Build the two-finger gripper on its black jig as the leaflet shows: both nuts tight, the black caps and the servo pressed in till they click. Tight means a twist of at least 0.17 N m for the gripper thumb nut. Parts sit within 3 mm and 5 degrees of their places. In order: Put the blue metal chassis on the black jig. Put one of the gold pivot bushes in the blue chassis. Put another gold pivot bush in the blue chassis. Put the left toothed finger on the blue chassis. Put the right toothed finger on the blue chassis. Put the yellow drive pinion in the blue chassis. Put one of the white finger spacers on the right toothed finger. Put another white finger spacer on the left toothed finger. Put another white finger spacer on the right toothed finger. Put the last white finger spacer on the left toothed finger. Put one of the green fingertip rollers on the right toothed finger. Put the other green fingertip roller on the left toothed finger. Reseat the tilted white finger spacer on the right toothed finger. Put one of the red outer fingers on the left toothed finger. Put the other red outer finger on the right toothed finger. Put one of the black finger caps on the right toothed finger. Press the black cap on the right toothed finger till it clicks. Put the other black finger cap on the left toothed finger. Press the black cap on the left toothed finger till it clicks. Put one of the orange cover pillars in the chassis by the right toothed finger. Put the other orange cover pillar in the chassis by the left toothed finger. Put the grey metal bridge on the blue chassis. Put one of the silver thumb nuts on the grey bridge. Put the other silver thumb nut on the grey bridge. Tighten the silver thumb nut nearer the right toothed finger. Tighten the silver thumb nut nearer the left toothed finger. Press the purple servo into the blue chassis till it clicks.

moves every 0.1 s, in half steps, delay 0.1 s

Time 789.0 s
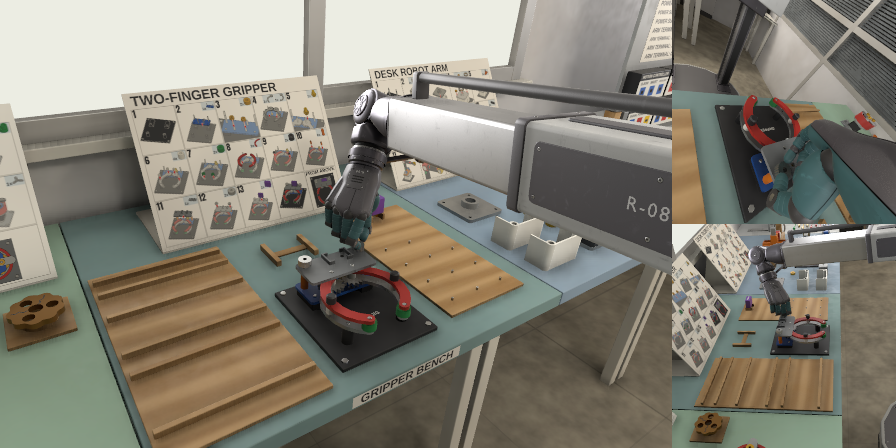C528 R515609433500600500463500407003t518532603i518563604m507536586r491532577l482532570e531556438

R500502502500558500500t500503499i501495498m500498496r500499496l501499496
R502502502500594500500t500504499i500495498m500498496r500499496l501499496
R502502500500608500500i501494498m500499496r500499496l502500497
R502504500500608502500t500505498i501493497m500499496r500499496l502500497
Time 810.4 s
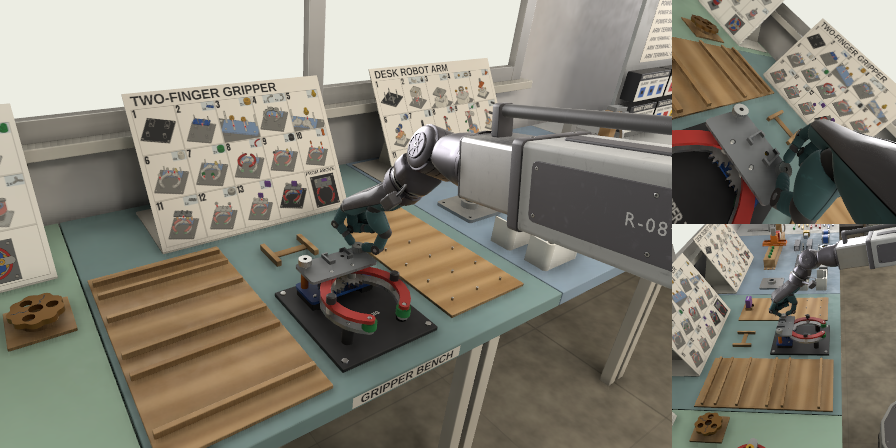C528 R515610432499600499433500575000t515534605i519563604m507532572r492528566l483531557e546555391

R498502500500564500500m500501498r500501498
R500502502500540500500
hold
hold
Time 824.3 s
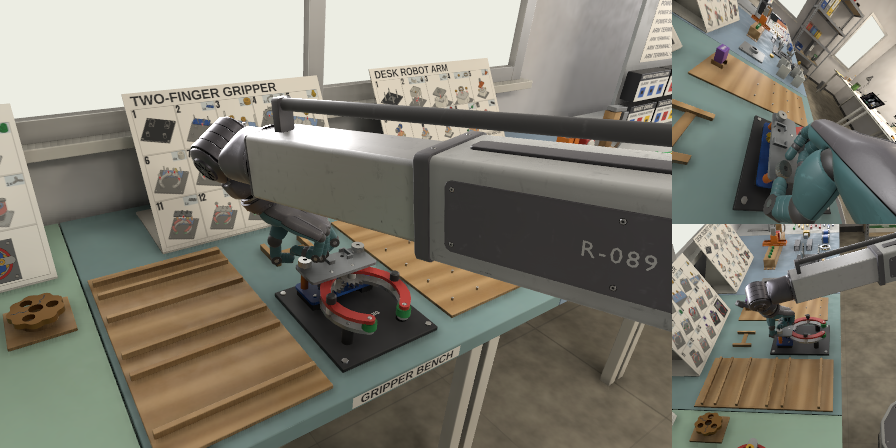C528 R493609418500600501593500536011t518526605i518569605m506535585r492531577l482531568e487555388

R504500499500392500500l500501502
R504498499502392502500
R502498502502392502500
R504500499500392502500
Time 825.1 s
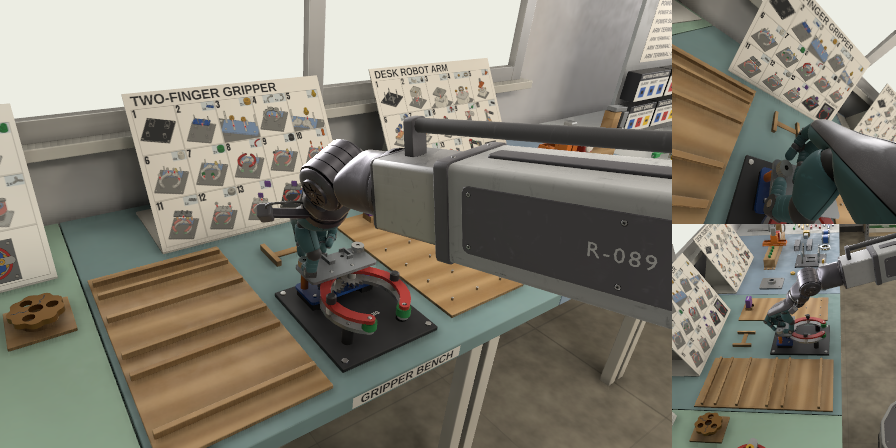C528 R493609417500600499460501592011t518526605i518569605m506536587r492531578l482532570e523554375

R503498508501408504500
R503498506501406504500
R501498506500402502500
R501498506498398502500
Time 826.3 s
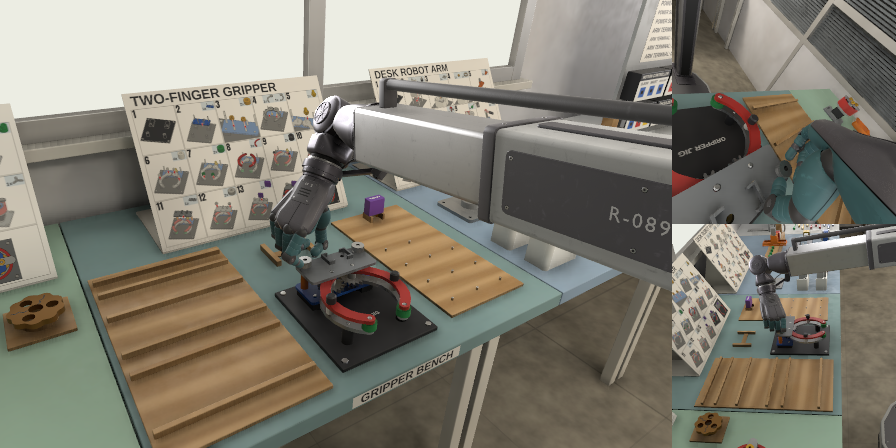C528 R493609418500600501465501406011t518526605i518569605m506536587r492531578l482532570e513555425

R500500502496466499500
R500498502498492498500
hold
hold
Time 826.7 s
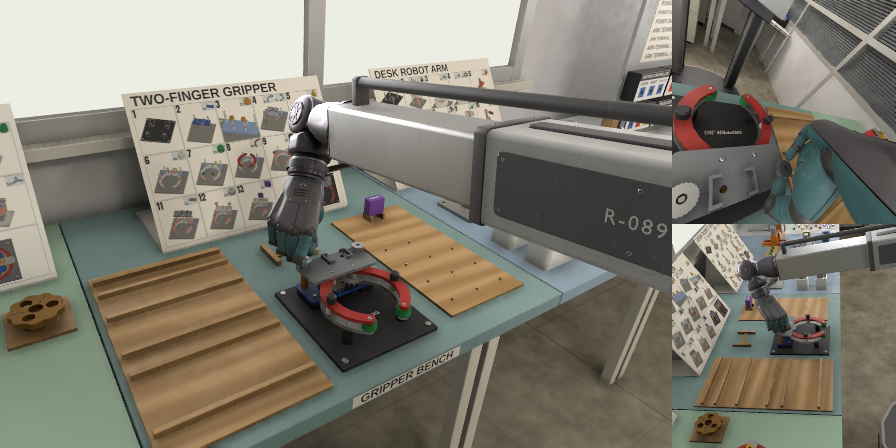C528 R493609419501600499479500402011t518526605i518569605m506536587r492531578l482532570e508556427

R500500500500500500500t500504500i501496500
Rt500505500i501495500
Ri501495499
Rt500503499i500500499
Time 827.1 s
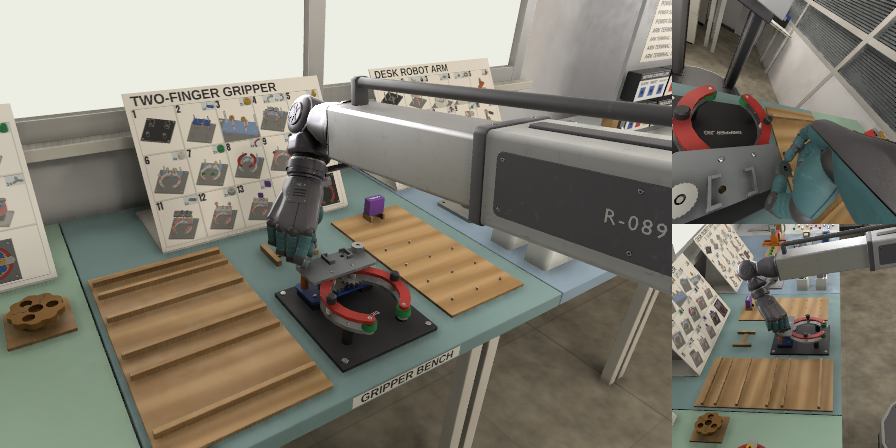C528 R493609418501600499479500402005t518531605i518565605m506536587r492531578l482532570e508556426

Ri499501500
Rt499502500
Rt500499499i500497499m500500499l501500500
Rt500502498i501493497m500499496r500499497l501500497
Rt500501498i501494497m500498496r500499496l502499496
Rt500503499i501496499m500498496r500499496
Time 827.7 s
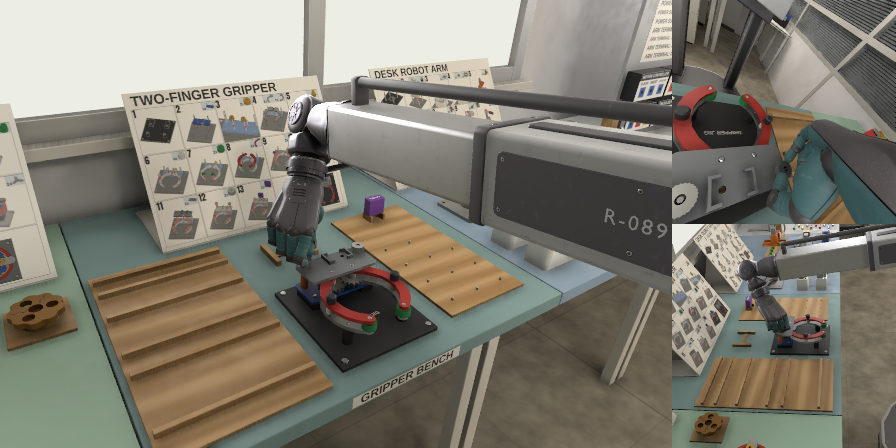C528 R493609418501600499479500402003t518532603i518563604m506535584r492530577l482532568e508556426

R502502502500528500500m500498496r500499496l501499496
R503502504500572500500t500504499i500497500m500499496r500499496l501499496
R502502502500600500500i500496499m500499496r500499496l501499496
R504502501500608500500t501505498i501494498m500499496r500499496l501500497
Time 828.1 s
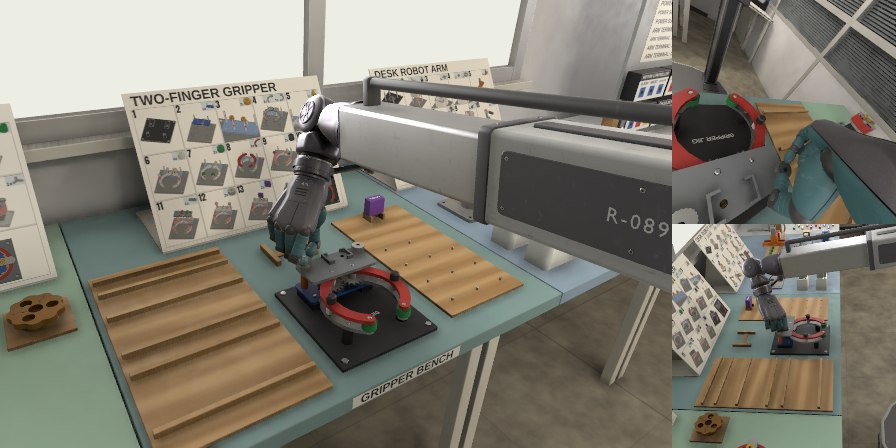C528 R493609419501600499447500415001t517532604i519562604m506533579r492529572l483530563e519555422

R504504501500610502500m500499496r500499496
R504504499500610502500t501506497i501493497m500499496r500500496l500501498
R504504499500608500500t502507496i501492497m500500497
R502504500502608500500m500500497r500500497
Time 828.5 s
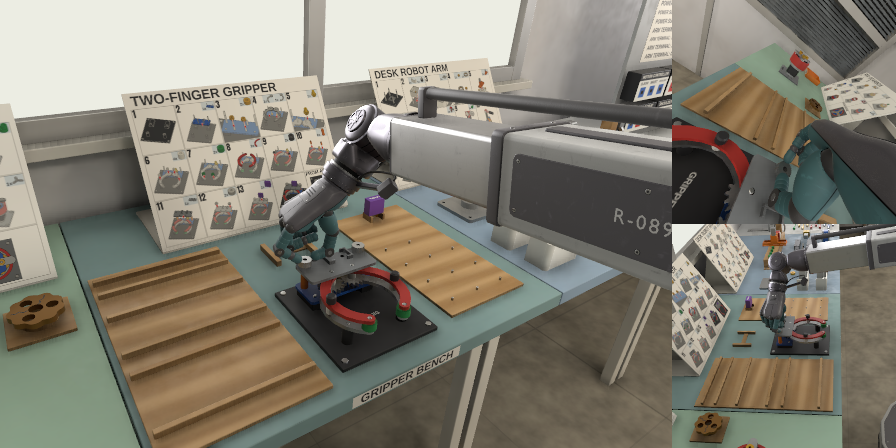C528 R493609418500600498402500483000t517533604i519562604m507532574r492529568l483531560e532555404

R502504498502606500500t501508495i501491496r500500497l501500499
R504504497502604502500t501509495m500500498
R502504498502600500500
R502504498502594500500m500500498r499500497l500500499
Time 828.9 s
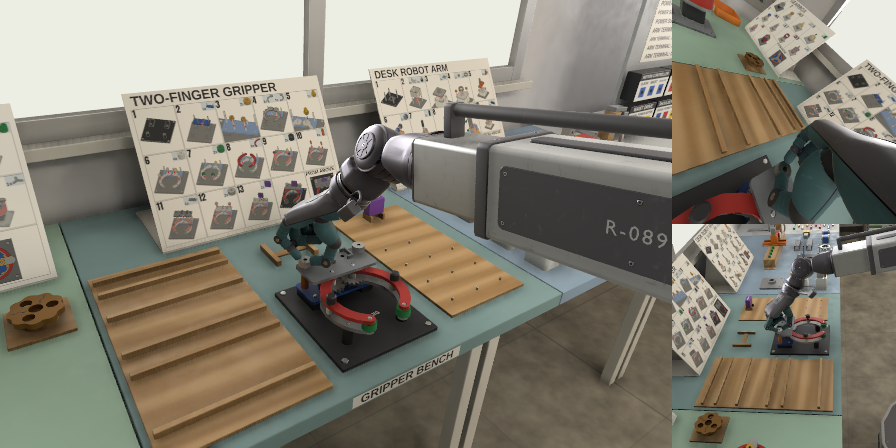C528 R494609418499600499419500559000t518533604i518563604m507532572r492529566l483531558e531554383

R500504498502590500500
R500504498500592500500
R500504498500596500500
R498504498502602498500
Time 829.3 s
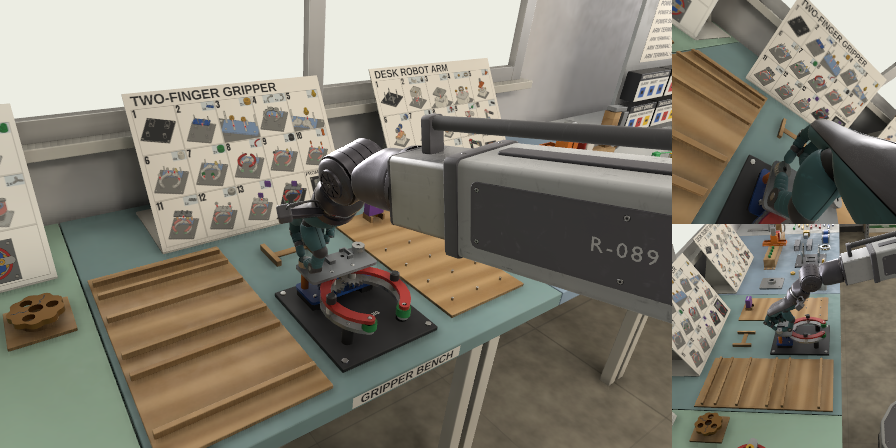C528 R494609418498600499478500597000t518533604i518562604m507532570r492528564l483531557e518554374

R498504500500606498500
R498504500500608498500
R498504500500610498500
R498504502500610498500
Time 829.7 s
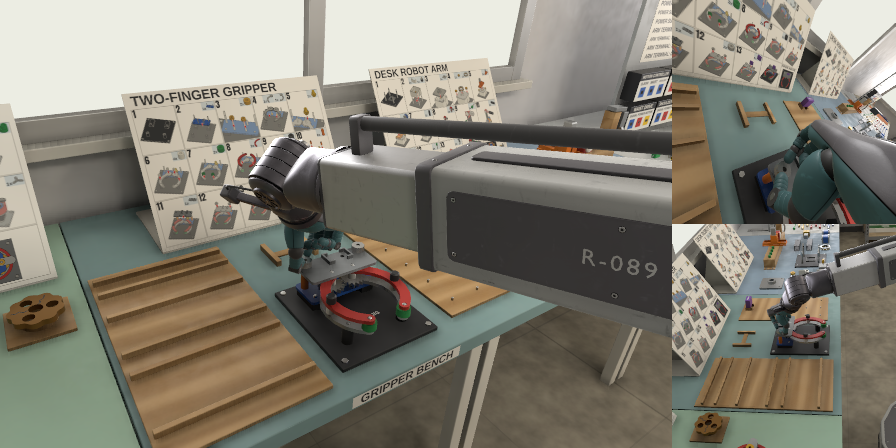C528 R493609418498600501555500583000t518533604i518562604m507532570r492528564l483531557e497555378

R498504502498608498500
R498504502498608498500
R498504502498602498500
R498504502498566498500
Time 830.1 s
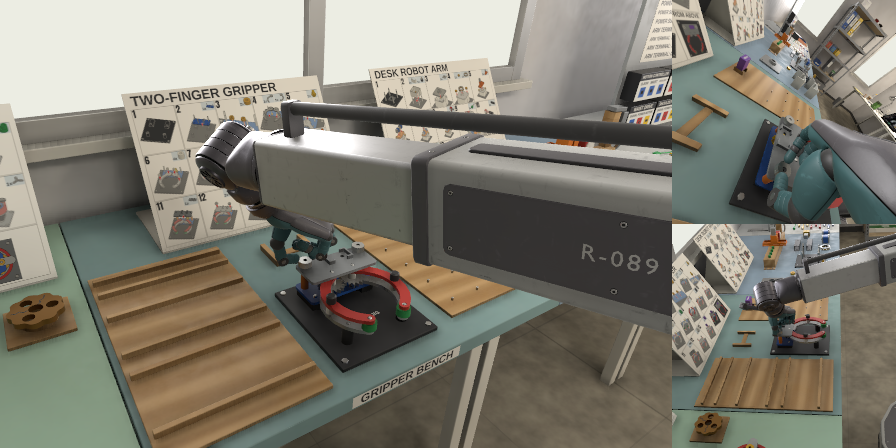C528 R493609418500600502599500516000t518533604i518562604m507532570r492528564l483531557e484555395

hold
hold
hold
R500502500t501505497i501495498
R500500500500494502500t500501500i500499500r500500499
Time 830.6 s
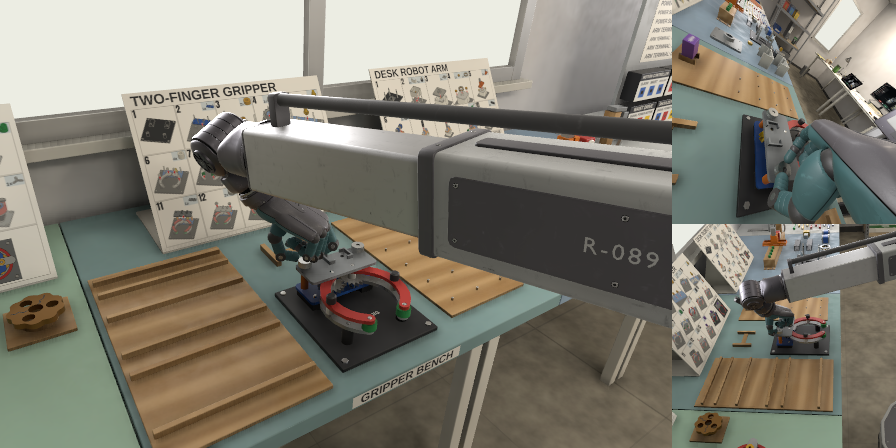C528 R493609418501600501600499497000t517533604i518562604m507532570r492528564l483531557e482555398

R500500500500456502500t500499500i500501500r500499500
R500502500500414500500r499500500
R502502500500396500500t500498500i500501500r500501500
R502500500500392500500t500498500i500502501r500501500
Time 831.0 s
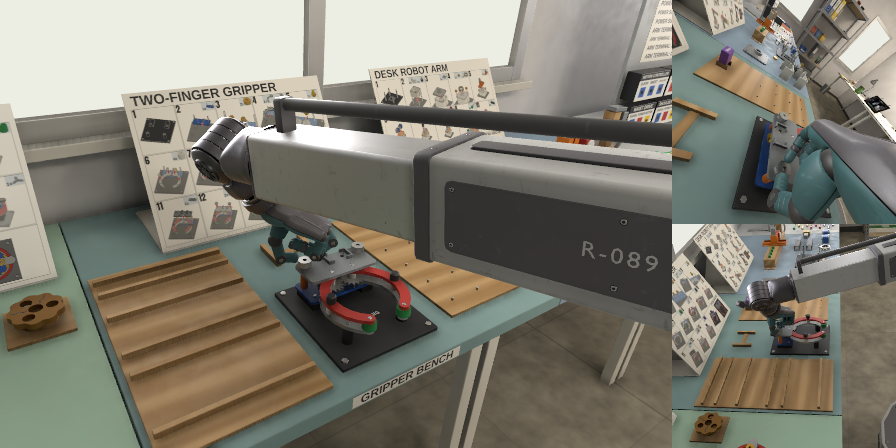C528 R493609418500600501592500539001t518532604i518564603m507532570r492528565l483531557e489555385

R502500500500390500500t500495500i499505501
R504500499502392502500i499506501m500501508r500500504l500500506
R504500499502392502500m500502509r500499506l500500505
R504500499500392502500i500501501m500502509r499502508l500501509
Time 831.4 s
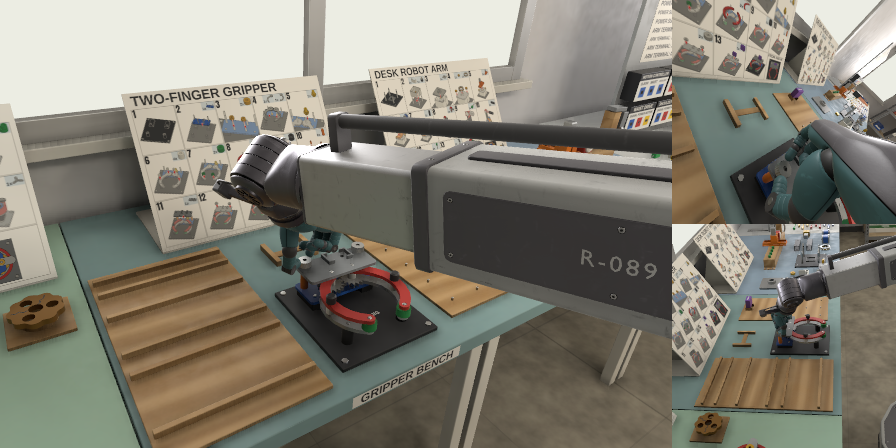C528 R493609418500600500533500594009t518527604i517569605m507533574r492529568l483531560e508555373

R504500501500396502500m500501504r499502506l500501505
R504498503501400504500m500501503r500502505
R504498503501404504500m500501503r500501503l500501502
R505498505503410504500m500501503r500501503l500501505
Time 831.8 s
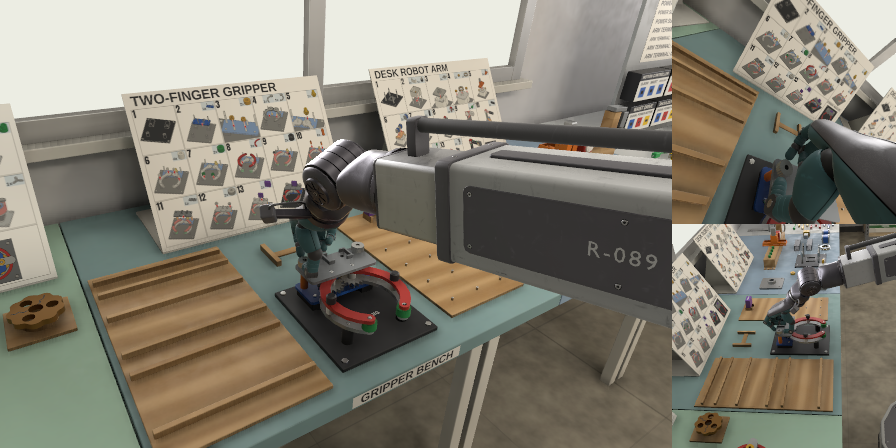C528 R493609417500600499456501590010t518527604i518569606m507534581r492530576l482531566e526554377

R503498506500410502500m500501503
R501500506498404502500m500501503l500501502
R501500506498396502500l500500501
R501498506498394502500m499501502l500500501
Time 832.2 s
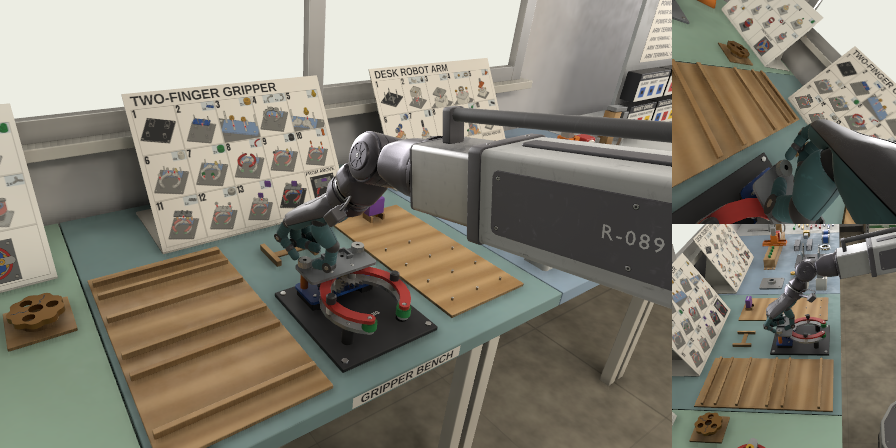C528 R494609418501600500408501539011t518527604i518569606m507536585r491531579l482532570e533555393

R499498506498392502500
R499500506496392503500m500500501
R499500504496392501500m500500501
R498498502498392500500
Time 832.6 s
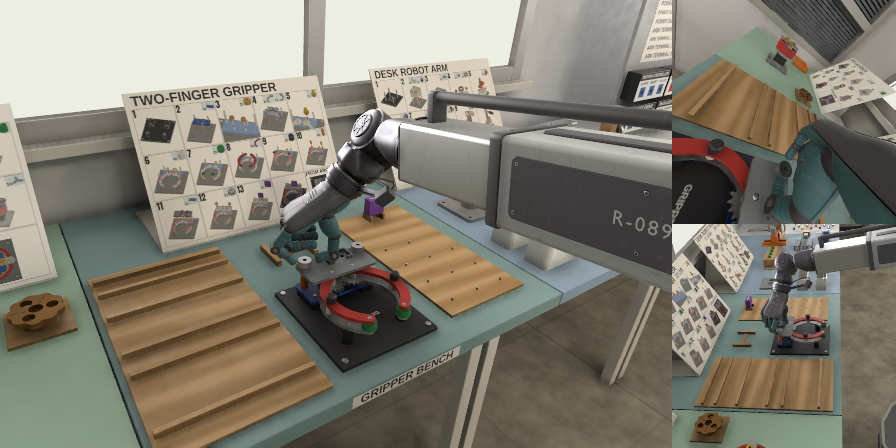C528 R494609418500600500409500459011t518527604i518569606m506536586r491531579l482532570e527555414

R498498502498392500500
R499500504498392498500
R498502502498408498500
R498500502496450499500
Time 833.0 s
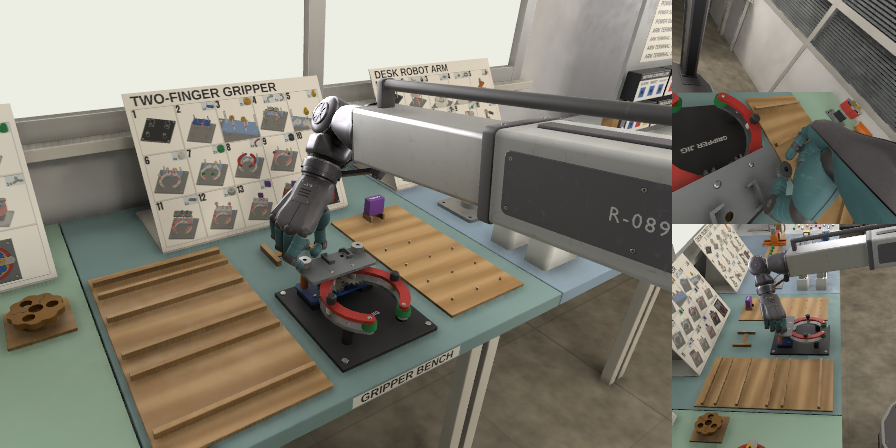C528 R493609419500600501467501406011t518527604i518569606m506536587r491531579l482532570e510556426

hold
hold
hold
Rt500503500i500497500
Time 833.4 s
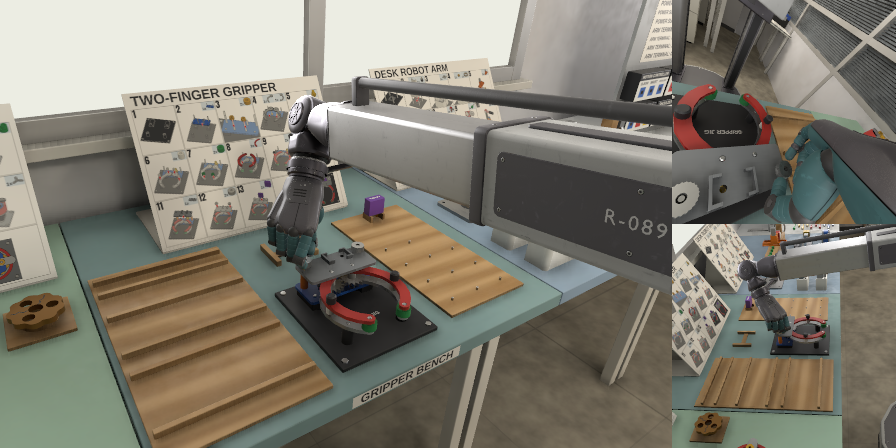C528 R493609419500600499479499402011t518527604i518569606m506536587r491531579l482532570e508556427

Rt500505499i500495499
Ri500495499
Rt500503500i501495499
Ri500500499
Rt500501500i500501500
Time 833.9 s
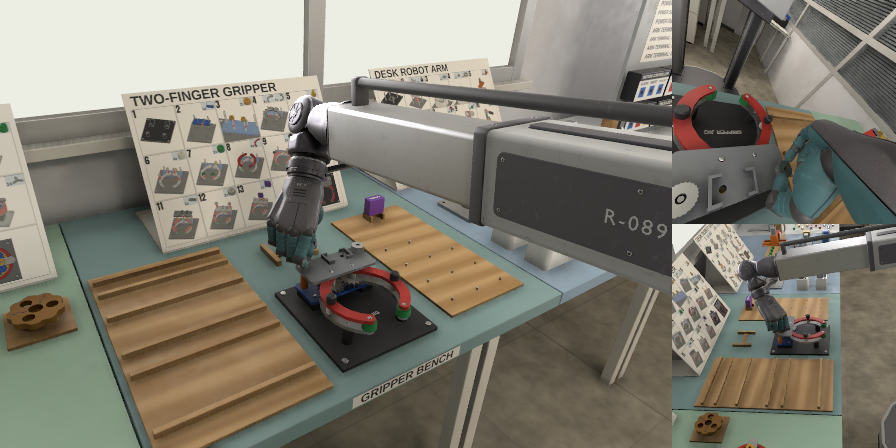C528 R493609419500600499479499402004t518532604i518565605m506536587r491531579l482532570e508556427

Rt500498499i500498499r500500499
Rt500501498i501494498m500499498r500499497l500500499
R502500500500516500500m500498496r500499496l501499497
R502500500502560500500m500498496r500499496l501499496
R504502501500594500500t501503500i501496499m500499496r500499496
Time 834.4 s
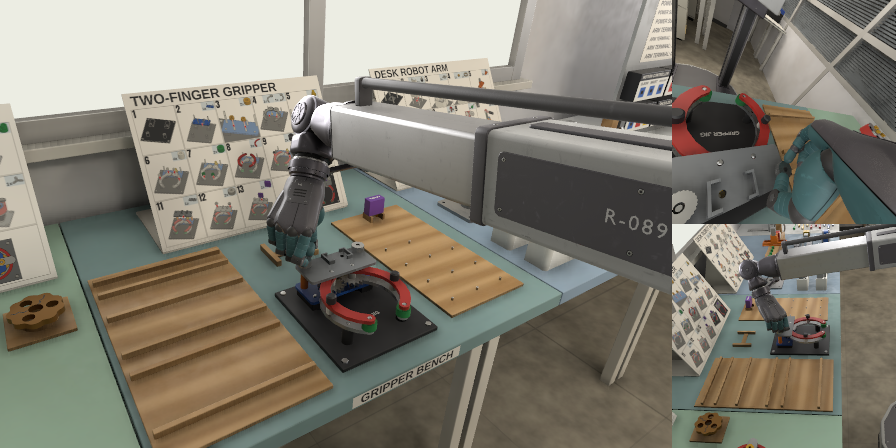C528 R493609419501600500460500408002t517532603i519563604m506534583r491530576l483531567e513556425

R504502501498606500500r500499496l501500498
R504502499500608502500t501503499m500500497r500499496
R504502499500610502500r500500497
R504502499500610502500
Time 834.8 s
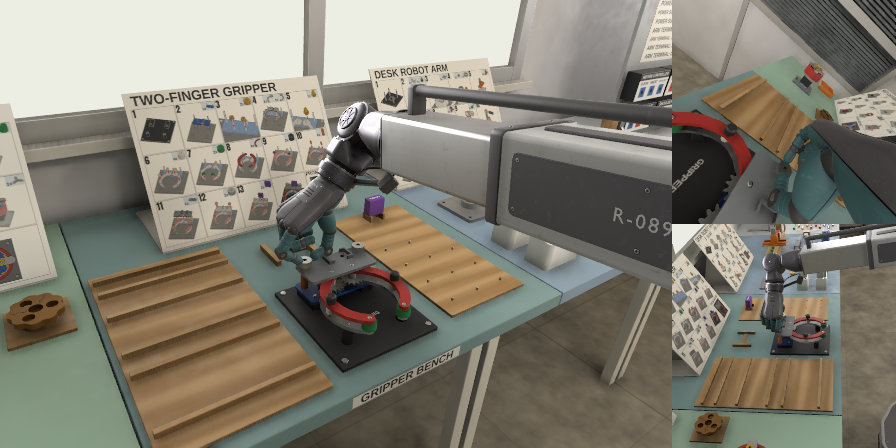C528 R493609418500600499406500466001t517533604i519563604m506534580r492530573l483531564e530555411

R504502499502608500500
R504504497502606500500
R502504498502606502500
R502502498502602500500
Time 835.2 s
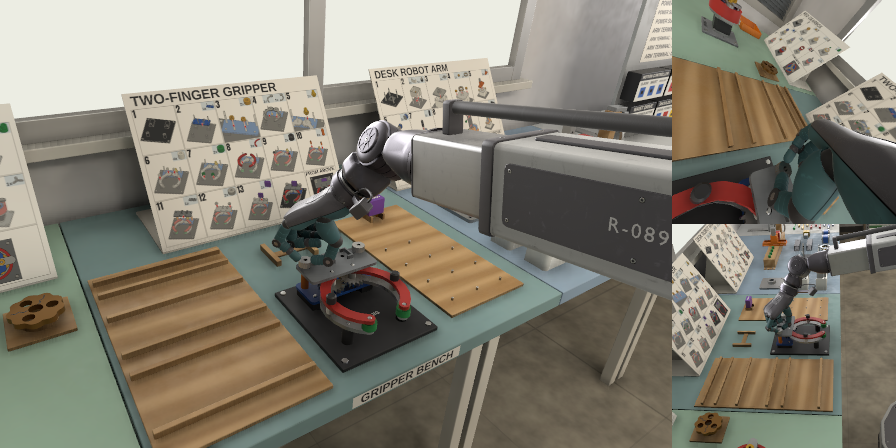C528 R494609418500600499411500546001t517533604i519563604m506534579r492530572l483531564e533555389

R502502498502594500500
R500504498502590500500t501503498i500495499m500499499r500500497l501500500
R500504498500592500500t500504497i500494498m500499498l501500499
R500504498500596500500t500505497i500493498m501499497r500499496l501500498
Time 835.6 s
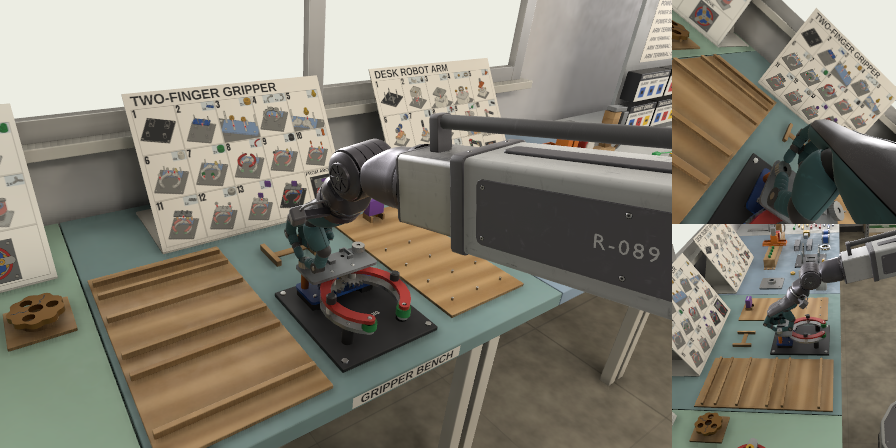C528 R494609418498600499463501593000t518533604i519563604m506533578r492530571l483531563e523554376

R500504500502600498500m501500497r500499496
R500504500502606498500t500506497i501492498m500500497r500500496l501500498
R500504500500610498500t500507496i501492497m500500497r500500496l501500498
R500504500500610498500t501508496i502491497m500499497l500500498
